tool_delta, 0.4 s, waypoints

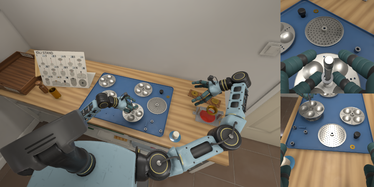R 296 637 469, -74 65 17, 23 0 97, 112, tips 19 -66 131, 19 66 131, -19 66 131, -19 -66 131. L -74 755 469, 71 66 26, 34 0 -94, 30, tips 19 23 131, 19 -23 131, -19 -13 129, -19 14 130. Base. Camera 892, -3 80 60, 100 4 0

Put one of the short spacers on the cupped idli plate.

R500500500i500500500m500500500 L466501530500500500501t500500500i500500500m500516492r500484493 B500500500
